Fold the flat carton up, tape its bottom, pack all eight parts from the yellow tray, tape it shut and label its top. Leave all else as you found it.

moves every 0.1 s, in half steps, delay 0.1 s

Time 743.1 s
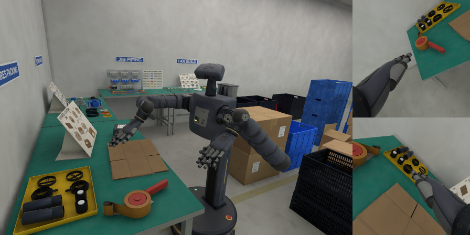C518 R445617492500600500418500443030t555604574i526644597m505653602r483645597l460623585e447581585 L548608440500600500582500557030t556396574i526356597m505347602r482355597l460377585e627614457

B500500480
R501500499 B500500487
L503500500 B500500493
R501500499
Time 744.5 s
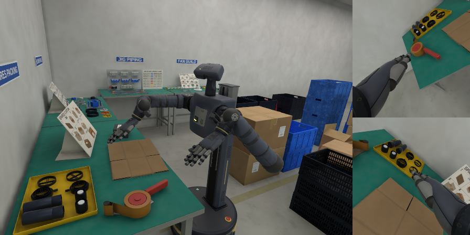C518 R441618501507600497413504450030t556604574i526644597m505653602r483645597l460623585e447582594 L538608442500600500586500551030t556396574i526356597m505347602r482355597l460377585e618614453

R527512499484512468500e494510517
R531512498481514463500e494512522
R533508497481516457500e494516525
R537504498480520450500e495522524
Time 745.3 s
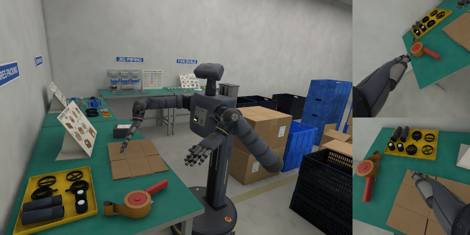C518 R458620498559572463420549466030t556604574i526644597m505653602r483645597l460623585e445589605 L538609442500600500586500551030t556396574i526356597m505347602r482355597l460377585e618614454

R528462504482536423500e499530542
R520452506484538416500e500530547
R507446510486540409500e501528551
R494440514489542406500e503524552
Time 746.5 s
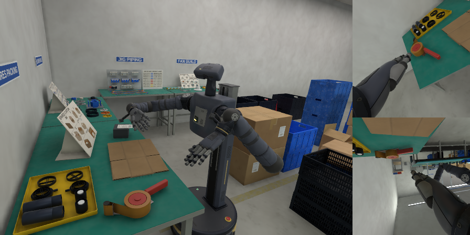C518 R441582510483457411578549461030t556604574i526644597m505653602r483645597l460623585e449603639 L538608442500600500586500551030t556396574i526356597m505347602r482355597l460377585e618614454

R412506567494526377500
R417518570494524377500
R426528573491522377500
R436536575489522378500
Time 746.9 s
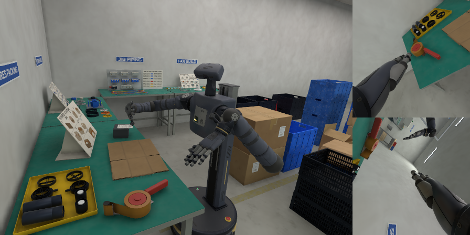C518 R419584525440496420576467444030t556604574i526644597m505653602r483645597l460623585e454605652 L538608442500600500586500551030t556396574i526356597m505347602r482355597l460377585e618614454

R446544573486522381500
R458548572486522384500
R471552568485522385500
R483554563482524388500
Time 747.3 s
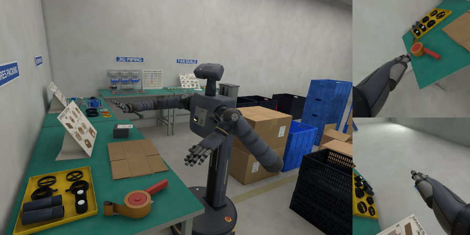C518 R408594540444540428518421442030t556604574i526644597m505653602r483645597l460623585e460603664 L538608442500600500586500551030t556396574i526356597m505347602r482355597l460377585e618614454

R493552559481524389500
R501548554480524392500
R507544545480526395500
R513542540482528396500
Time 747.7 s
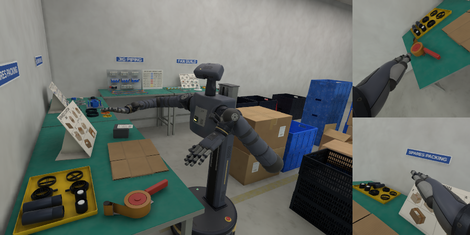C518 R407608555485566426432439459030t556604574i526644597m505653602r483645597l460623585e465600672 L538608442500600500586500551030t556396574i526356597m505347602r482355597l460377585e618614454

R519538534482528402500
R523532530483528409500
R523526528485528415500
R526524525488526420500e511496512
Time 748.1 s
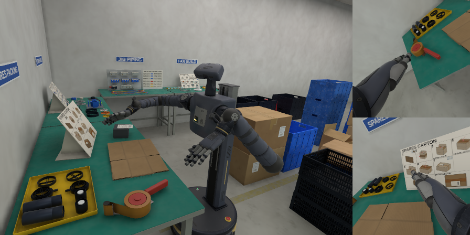C518 R412616563515554417401502483030t556604574i526644597m505653602r483645597l460623585e469597677 L538608442500600500586500551030t556396574i526356597m505347602r482355597l460377585e618614454

R529520522491524426500
R529518519493522432500
R528514518495520439500
R526512516496518446500
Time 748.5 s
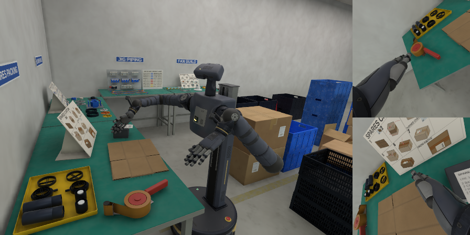C518 R418620568524535409417556500030t556604574i526644597m505653602r483645597l460623585e471595679 L538608442500600500586500551030t556396574i526356597m505347602r482355597l460377585e618614453

R524508513499516452500
R522506512498514458500
R519504512498512466500
R517504509499508473500
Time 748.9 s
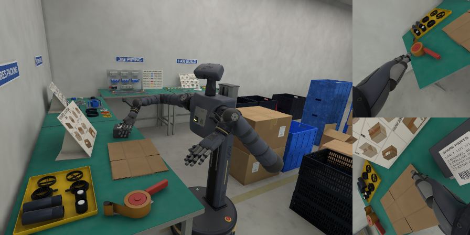C518 R423622571523524406442581507030t556604574i526644597m505653602r483645597l460623585e473593681 L538608442500600500586500551030t556396574i526356597m505347602r482355597l460377585e618614453

R513502505501506480500
R508502503500504486500
R504500502500502492500
R501500501
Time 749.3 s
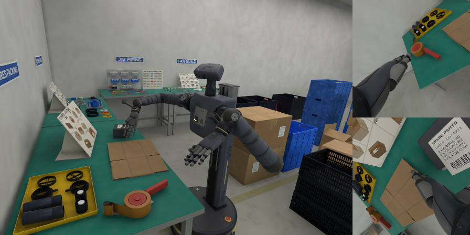C518 R427622572521519404460591510030t556604574i526644597m505653602r483645597l460623585e474592682 L538608442500600500586500551030t556396574i526356597m505347602r482355597l460377585e618614453

hold
hold
L467512532524490502500
L433524560545480504500
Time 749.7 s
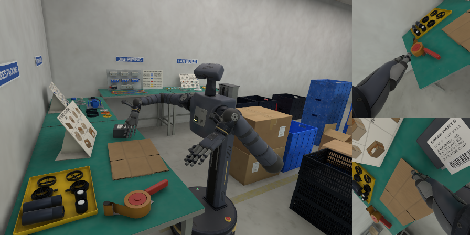C518 R427622572521519404461592510030t556604574i526644597m505653602r483645597l460623585e474592682 L537609443500600503585499552030t556396574i526356597m505347602r482355597l460377585e618614453

R500502500 L426524564549478503500
L429520559548478501500e479446475
L433516552547476500500e457478478
L435512545545476498500
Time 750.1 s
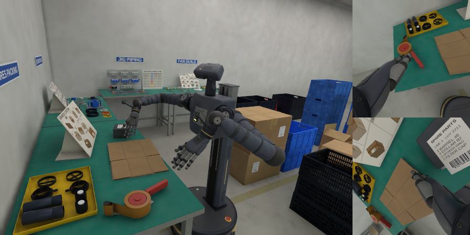C518 R427623572521519404461592510030t556604574i526644597m505653602r483645597l460623585e474592682 L523613456496594534577481561030t556396574i526356597m505347602r482355597l460377585e615602448

R500502500 L429510542544476497500
R500502500 L424512542545474493500
L420512543548472490500
R501500501 L414512540550470489500
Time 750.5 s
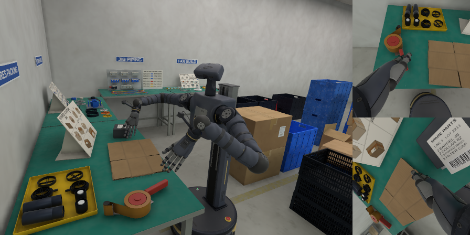C518 R427623572521519404461592510030t556604574i526644597m505653602r483645597l460623585e474592682 L505616468489574567562452563030t556396574i526356597m505347602r482355597l460377585e597610445

R501500501 L413514536548468487500
L413516533544468486500
L413518530544466486500
R501502499 L412522526543464484500
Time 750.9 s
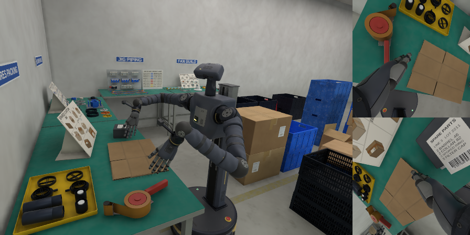C518 R427623573521519404461592510030t556604574i526644597m505653602r483645597l460623585e474592682 L485618477477547585541425552030t556396574i526356597m505347602r482355597l460377585e577619448

L412524523542462483500
L412528523539460483500
R501500501 L423526520533464485500
L459514512519478491500
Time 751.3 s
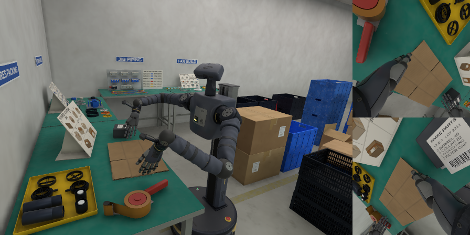C518 R427623572521519404461592510030t556604574i526644597m505653602r483645597l460623585e474592682 L464623482457524587517407534030t556396574i526356597m505347602r482355597l460377585e562625454

L489504503
L501500499
hold
hold
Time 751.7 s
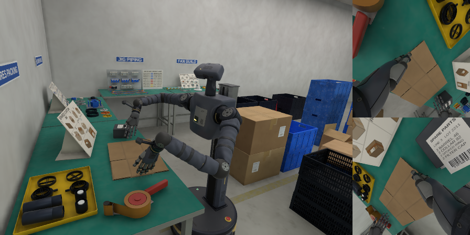C518 R427623573521519404461592510030t556604574i526644597m505653602r483645597l460623585e474592682 L461624483452521585512405530030t556396574i526356597m505347602r482355597l460377585e559627456

hold
Le509488489
Le518466472
L500498500e521456467
Le522452468
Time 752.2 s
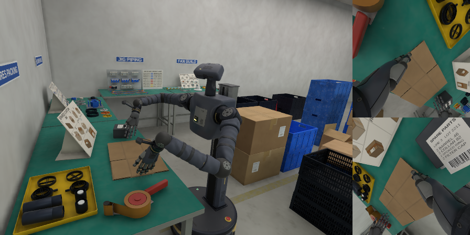C518 R427623573521519404461592510030t556604574i526644597m505653602r483645597l460623585e474592682 L461624483452521585512405530030t556396574i526356597m505347602r482355597l460377585e561623453

Le519450471
Le518452475
Le515452478
Le512450481
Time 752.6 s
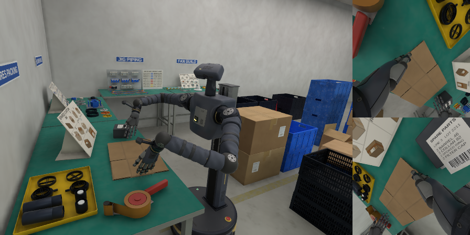C518 R427623573521519404461592510030t556604574i526644597m505653602r483645597l460623585e474592682 L461624483452521585512405530030t556396574i526356597m505347602r482355597l460377585e565613447

Le510448482
L501500499e509458486
Le504478493
hold
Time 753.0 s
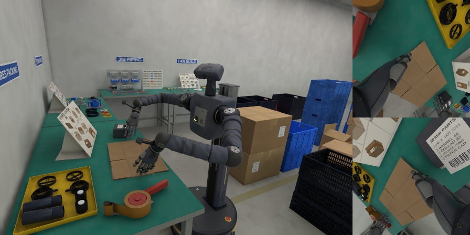C518 R427623573521519404461592510030t556604574i526644597m505653602r483645597l460623585e474592682 L461624483452521585512405530030t556396574i526356597m505347602r482355597l460377585e567602443

hold
R500514500 L500512500
R500530500 L501526501
R500538500 L499532501
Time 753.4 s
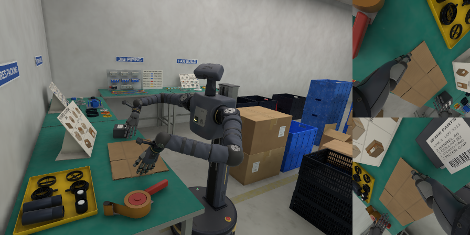C518 R427624573521519404461592510030t556604574i526644597m505653602r483645597l460623585e474592682 L461625483452521585512405530030t556396574i526356597m505347602r482355597l460377585e567602443

R500534500 L499528501500502500500
R505520490 L497516508
R509512480 L494514517501500499500m499498498
R508510471m497502498r498501499 L488512519m497498497
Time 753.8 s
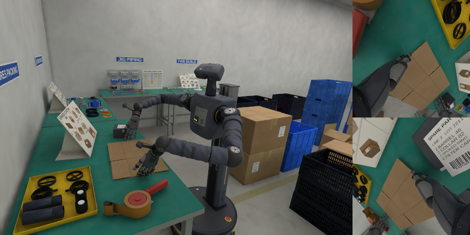C518 R428630572520520404460591511029t556604574i526644597m507652604r484644598l460623585e474594682 L461629484452522585513406531029t556396574i526356597m507349604r482355597l460377585e567604444

R508508471m495502499 L490512518m496498497
R509502469r497499500 L491512520m496498497
R511492468m494499502r497497502 L491514520m495499499
R511484468m494498503r498495505 L491514520r500501502
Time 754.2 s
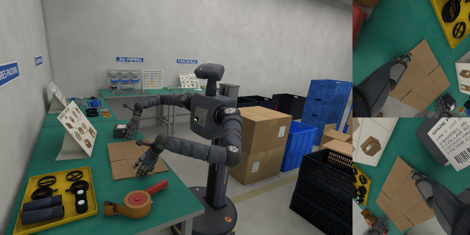C518 R429629569519523405459590514032t556604574i526644597m507657597r483649592l460623585e472596680 L460629486452524584512406533031t556396574i526356597m507345600r482355597l460377585e566603444

R512478466m495495506r498495506 L492516521m495500501
R515474464m497493509r500494509 L494516522r500501502
R514474462490498495500m498492511r501492512 L494518522m494503504
R512472461m498489515r501489516 L491518522m494507508r500502502
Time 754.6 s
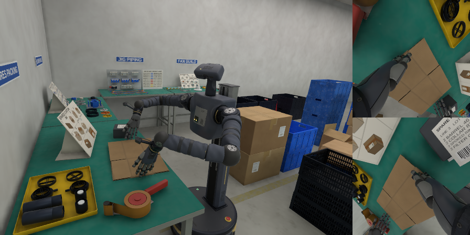C518 R430625566519525405459590515034t556604574i526644597m503663588r480654584l460623585e470597678 L459629488451526583511407536033t556396574i526356597m506341594r483353595l460377585e564603444

R515474461m499487518 L492518524m494508510
R514484465m499484521r502486520 Lm494508510r500504505
Rm499482523r502485521 L495518521m493509511r499505507
Rm499480524r502484522 Lm493510512r499506507
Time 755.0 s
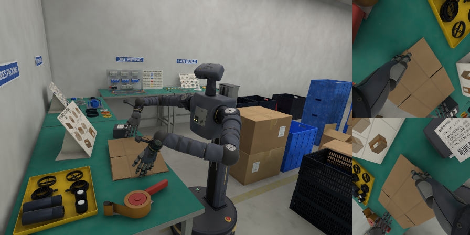C518 R431621564518527405459589517035t556604574i526644597m503664586r481655582l460623585e468598675 L458629489451528582510408538034t556396574i526356597m506339591r483350591l460377585e563602444

Rm498480524r501482522 Lm493511514r499507508
R511496471m498479524r501481522 L497518517m492513516r499508509
R514478471489496494500m498478524r501480522 L501516501m492514517
R515460469494496497500m497478523r501478523 L506514489521506505500m492515517r499511512
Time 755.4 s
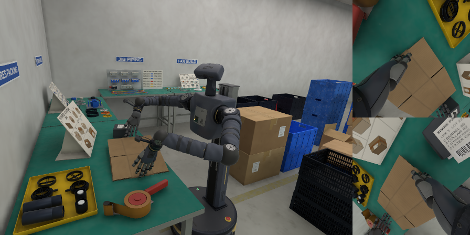C518 R431621564517528406458589519033t556604574i526644597m505660593r482652589l460623585e468597675 L458629489451529582510408539034t556396574i526356597m506339592r482351592l460377585e563602444

R518452458500496500500m497477521r501478521 L506514489m492514516r499508509
R523454445503496500500m497481517r500481517 L503512497m493513514r500507508
R527460433507496502500m497483514r500484513 L501510504m494514513r501506506
R530468424510496502500m496485512r500485511 L501512507r501504504
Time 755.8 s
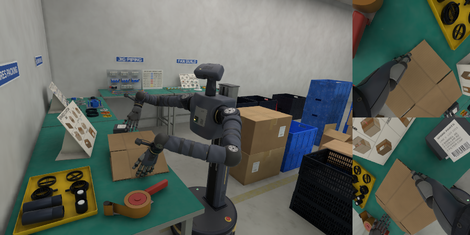C518 R432612561516537408455585527027t556604574i526644597m505649606r483641602l460623585e461598668 L460629484452527584512408536030t556396574i526356597m504346601r481358600l460377585e566603444

R532476417511496503500 L500510508m494512512
R535484415510496502500m496487510 Lm494512511r501502502
R531490416507496499500m495488509r499488509 L498508513520500506500m494511510
R524498420503496497500m494489509r498490508 L497508514528500515500m494510509r501501501
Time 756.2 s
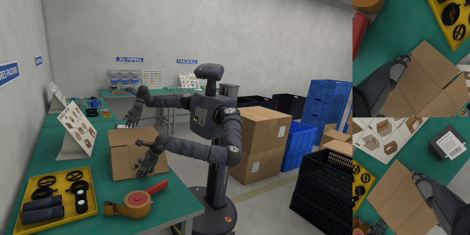C518 R437603549511556418448574544026t556604574i526644597m506647608r484638604l460623585e449595647 L460629483452526584512407535029t556396574i526356597m504348604r482360602l460377585e566603444

R513504427499494496500m494490508r498491507 L495508521539498527500r501500500
R503508436495494494500m494492507r498492507 L488510531546496534500r501500500e536556512
R490512449m495492507r498493506 L470516550543496531500r501501502
R479518457482496487500m495493507r498493506 L454516565539498527500m495513514r500503503
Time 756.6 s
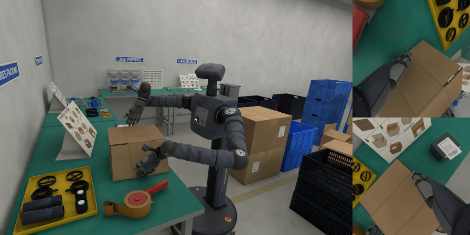C518 R441599538508567426444565552027t556604574i526644597m504649606r484639603l460623585e444590629 L462627482446506584525406523031t556396574i526356597m503345600r483355597l460377585e574608444

R474524461469494482500m497496504r497494505 L448514574536502524500m495513514
R477504478461498485500m499503498r499499501 L462498547531496521500m498506506r498500500
R494506479462498486500m500503497r500501500 L485494534528494521500m499502502r498496496
R504516472466498488500m501503497r500501499 L500498517528490523500m499504502r498496496
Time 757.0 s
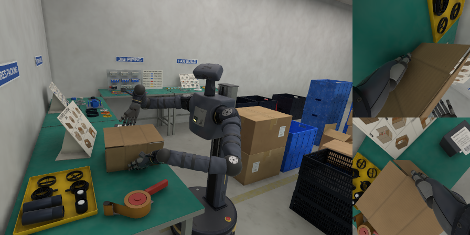C518 R435601531515554417450576541026t556604574i526644597m500646610r481636606l460623585e445595629 L452629493445483581539408507027t556396574i526356597m499353609r484359601l460377585e570617448

R505528468469500488500m501502497r501503497 L510508496535486528500m500503502
R508530471475500491500m502502498r501504496 L519512485536486529500m501501500r500499499
R510518482485500495500m503501500r501502499 L516508488524490519500m502505504r500499499
R509506489m503498503r500501499 Lm503505505
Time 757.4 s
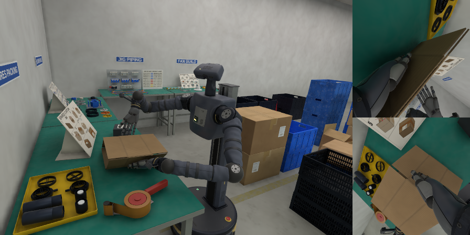C518 R436605524519535408456587524030t556604574i526644597m502654601r482643600l460623585e447604633 L454629492443455569555417492029t556396574i526356597m499348604r483356599l460377585e577632455

Lm504505506r499499498
Rm501493507r498500500 Lm504506506r498499498
Rm501492508r497499501 Lm505506506r497499498
Rm500496504r496499501 Lm505505505r496499499
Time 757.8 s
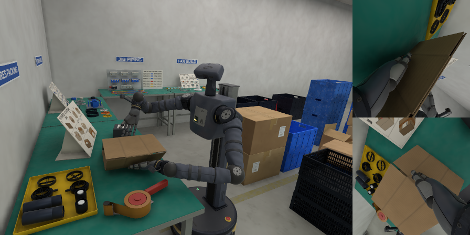C518 R437606524518533408456587523030t556604574i526644597m505654601r485645598l460623585e448605633 L455629491443452566558419491030t556396574i526356597m502348603r485356598l460377585e578634457

Rm499497502
Rm498498501r496500500 Lr495499499
Rm498498501 Lr494498498
Rm498498500r496500500 Lm504505506
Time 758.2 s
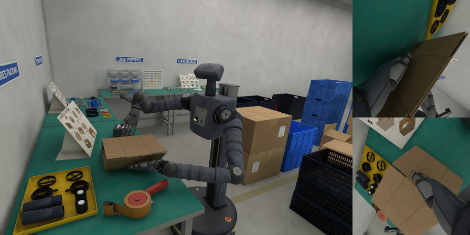C518 R437606524518534408456587523029t556604574i526644597m506653603r483645598l460623585e448605632 L455629491443452566558419491030t556396574i526356597m504347603r485356598l460377585e578634457

Lr493499498
Rm498495503r497500500 Lm504505505
Rm498496502r497498501 Lr493498497
Lr493498498
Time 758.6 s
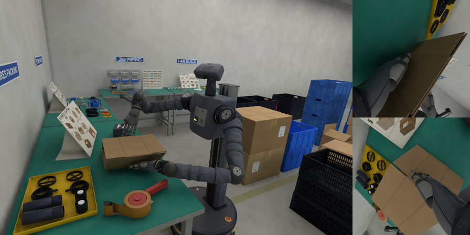C518 R437606524518533408456587522030t556604574i526644597m505654600r482646596l460623585e448605632 L455629491443452566558419491030t556396574i526356597m504347603r484355598l460377585e578634457

R503504497m498496503 Lr492499498
Rm498497504 Lm503504505r492498497
Rm498497505r497500501
Lr492499497
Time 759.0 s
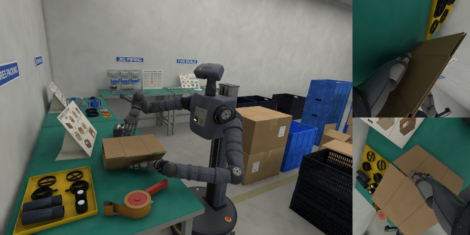C518 R437606524519533407456587522030t556604574i526644597m505653599r482646596l460623585e448605633 L455629491443451566558419491030t556396574i526356597m505347602r483355598l460377585e578634457

Rr498498503 Lm502503504
Rm498496505r498497503 Lm502505505
Rr498497503 Lm502506506r492500499
Rm498495506
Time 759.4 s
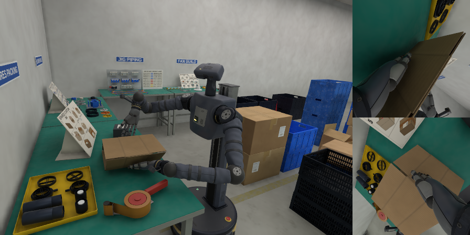C518 R437606524519533407455587522030t556604574i526644597m504654600r482646596l460623585e448605633 L455629491443451566558419491030t556396574i526356597m505347602r483355597l460377585e578634457

R504502493r498497503 Lm501504503
Rm498495506 Lr492500499
hold
hold
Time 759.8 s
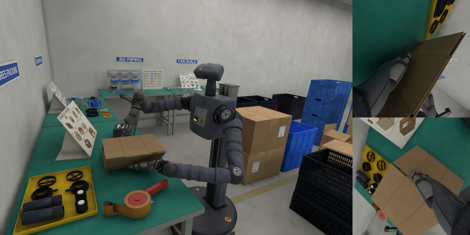C518 R437606524518533408455587522030t556604574i526644597m504653602r482645597l460623585e448605633 L455629491443452566558419491030t556396574i526356597m505347602r482356597l460377585e578634457

Lr493499499
Rr498497503 Lm501503504
hold
Rm499495506r499497503 Lr493498498
Rr499497504
hold
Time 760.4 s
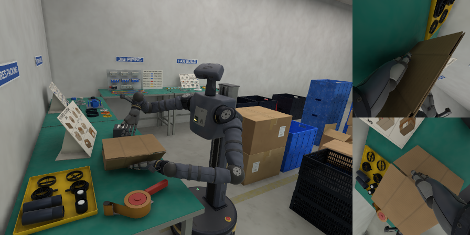C518 R437606524518533408455587523030t556604574i526644597m504654602r482645597l460623585e448605633 L455629491443452566558419491030t556396574i526356597m505347602r482355598l460377585e578634457

Rm498495506 Lr493498496
hold
Rm498496505r499497503 Lr493498497
Rm498495506r499498502 Lr493499498
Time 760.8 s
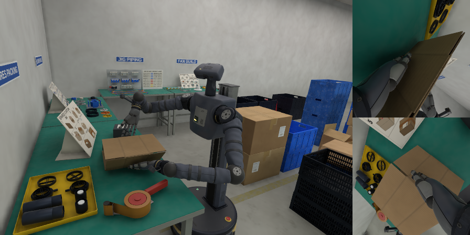C518 R437606524518534408455587523030t556604574i526644597m505654602r482645598l460623585e448605633 L455629491443451566558419491030t556396574i526356597m505347602r482355597l460377585e578634457

R503500497497498497500m498493507 L497500508501504499500m500504505r493499498
R497488511506498500500m498495505r499497503 L488492517489510488500r493498497
R488472528515500505500m498493507 L478486523475516477500r493498498
R482470542521500508500m499497503r500500499 L478488518472516474500r495498497
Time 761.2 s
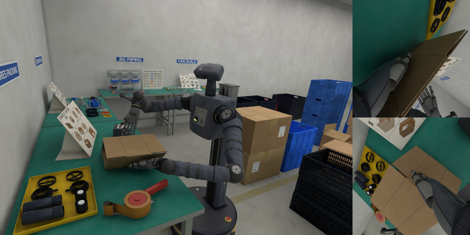C518 R436604526518538409454585526028t556604574i526644597m503649606r481643600l460623585e447603632 L454628493443460572553415494029t556396574i526356597m504348604r479355598l460377585e576631455

R479476553522500509500m501503496r501502498 L483494511475512477500m501503503r497497496
R476480562m501505494 L489492505479508481500r497497496
R473482570500500500500m501505495 L491490503484506483500m500497497r501497496
R466484584485500492500 L492486500484506483500m499496495
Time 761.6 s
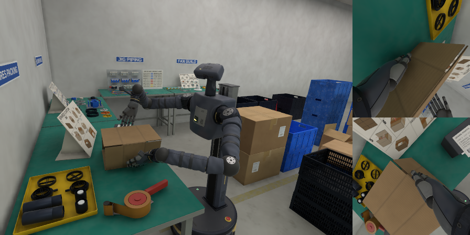C518 R431599538516549414450579536029t556604574i526644597m504652604r482644598l460623585e447596636 L450627496445482581538408506028t556396574i526356597m505351607r476355597l460377585e567618449

R463484592468498486500 L492480500482506484500r503499498e471454489
R460484598461498485500e557508619 L492476500483506485500r505501501e471454492
R463486592464500485500m501500499 L492478500486504485500m500499499r504501502
R479490556478500491500 L496486498492502491500r503501502
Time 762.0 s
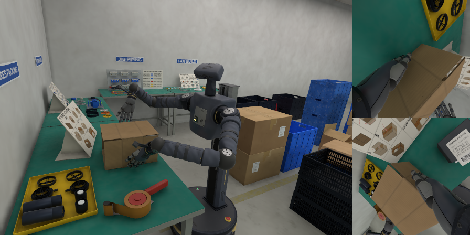C518 R423595559520526406459590516030t556604574i526644597m504653602r482644598l460623585e456598659 L448623496447499585527405516030t556396574i526356597m504347602r480354596l460377585e561608447

R494498517m500500499
hold
hold
R500500500
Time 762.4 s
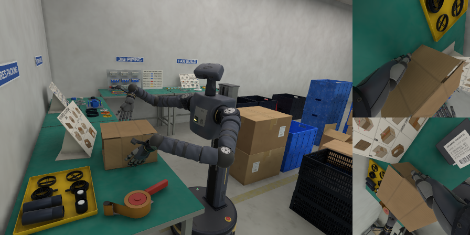C518 R421594563521520404461592510030t556604574i526644597m504653602r482644598l460623585e461598667 L448622495448503585525405518030t556396574i526356597m504347602r482355597l460377585e559606447

R500500503 L498498504
hold
L500500500
L501500499
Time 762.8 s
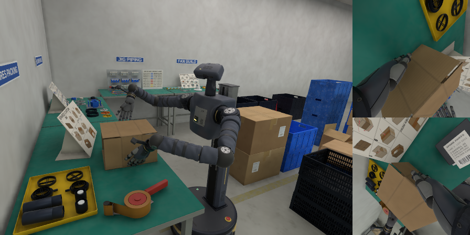C518 R421594563521520404461592510030t556604574i526644597m504653601r482644598l460623585e461598667 L448622496448503585525405518030t556396574i526356597m504347602r482355597l460377585e559606447

L501500499
hold
R513512505494492511500 L508498509494502514500
R527528511487484526500 L519498520485504531500
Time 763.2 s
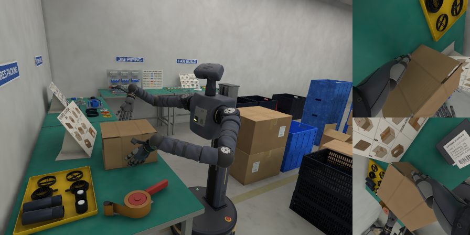C518 R421594563522519404460591509030t556604574i526644597m504653601r482644598l460623585e461598667 L448622496448502585526405519030t556396574i526356597m504347602r482355597l460377585e559606447

R535536517482482536500 L526498528482504539500
R533540518481482538500 L529496528480502540500
R531544515481486538500 L529498525479500539500
R528544512479488536500 L528500523479500536500
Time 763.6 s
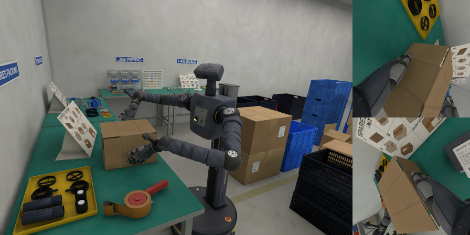C518 R429603567530513406437577490030t556604574i526644597m504653601r482644598l460623585e471596679 L454622501449500586553421531030t556396574i526356597m504347602r482355597l460377585e567609445

R518530510485494525500 L518500516487500524500
R505512506 L507498507
hold
L499500499500500500500
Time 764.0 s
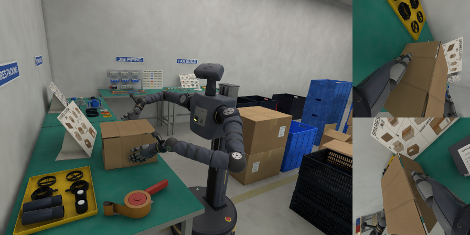C518 R432608568532509406427566482030t556604574i526644597m504653601r482644598l460623585e478587686 L457621504449500586563432538030t556396574i526356597m504347602r482355597l460377585e572611445

hold
hold
Re501508499
Re501518499
